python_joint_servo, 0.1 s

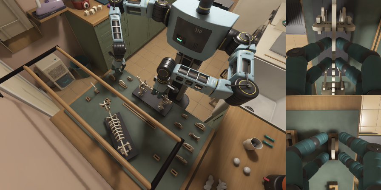R joints 101 72 -122 120 -106 79 51, 391 -342 920, 0 -21 -98, -100 0 0, 14, tips 19 -15 131, 19 15 131, -19 16 131, -19 -15 131. L joints 86 26 -86 105 -93 93 78, 425 38 1020, 1 -1 -100, 100 0 1, 2, tips 19 9 131, 19 -9 131, -19 -9 131, -19 10 131. Torso joints 752. Base. Camera 778 194 1661, -39 -30 -87, -63 78 1
right.servo_j([1.757, 1.254, -2.124, 2.092, -1.857, 1.375, 0.882])
right.gripper.move(0.014)
right.move_thumb(0.019, -0.015, 0.131)
right.move_index(0.019, 0.015, 0.131)
right.move_middle(-0.019, 0.016, 0.131)
right.move_ring(-0.019, -0.015, 0.131)
left.servo_j([1.506, 0.459, -1.499, 1.825, -1.631, 1.615, 1.365])
left.gripper.move(0.002)
left.move_thumb(0.019, 0.009, 0.131)
left.move_index(0.019, -0.009, 0.131)
left.move_middle(-0.019, -0.009, 0.131)
left.move_ring(-0.019, 0.010, 0.131)
torso.move(0.752)
base.move(0.000, 0.000, 0.000)

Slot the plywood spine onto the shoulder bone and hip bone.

right.servo_j([1.756, 1.253, -2.124, 2.091, -1.857, 1.374, 0.882])
right.gripper.move(0.004)
right.move_thumb(0.019, -0.010, 0.131)
right.move_index(0.019, 0.009, 0.131)
right.move_middle(-0.019, 0.011, 0.131)
right.move_ring(-0.019, -0.010, 0.131)
left.servo_j([1.507, 0.457, -1.498, 1.823, -1.630, 1.615, 1.365])
left.gripper.move(0.010)
left.move_thumb(0.019, 0.014, 0.131)
left.move_index(0.019, -0.014, 0.131)
left.move_middle(-0.019, -0.014, 0.131)
left.move_ring(-0.019, 0.015, 0.131)
